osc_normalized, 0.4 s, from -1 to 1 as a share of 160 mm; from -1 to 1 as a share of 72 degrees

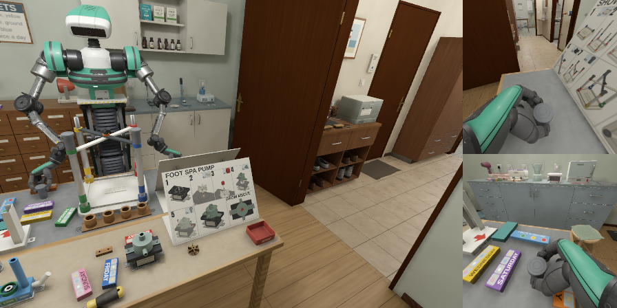R 510 -330 47, 58 -5 -81, -9 -100 0, 27, tips 15 25 124, 24 67 126, 6 67 125, -9 41 65, -21 39 59. L 543 336 47, 57 5 -82, 8 -100 0, 29, tips 15 -22 124, 24 -65 125, 6 -66 125, -10 -40 66, -21 -39 59. Base. Camera 1744 -28 772, -77 46 -44, 48 87 8

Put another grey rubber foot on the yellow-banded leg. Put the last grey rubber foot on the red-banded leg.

[0.001, -0.001, 0.009, 0.000, 0.000, 0.000, 0.85, 0.009, 0.071, -0.024, -0.003, -0.040, -0.014, -0.005, -0.045, -0.017, -0.006, 0.000, -0.028, 0.005, 0.000, -0.020, 0.001, 0.000, 0.010, 0.000, 0.000, 0.000, 0.83, 0.008, -0.110, -0.032, -0.002, 0.061, -0.013, -0.005, 0.063, -0.022, 0.000, 0.000, -0.030, 0.005, 0.000, -0.020, 0.000, 0.000, 0.000]
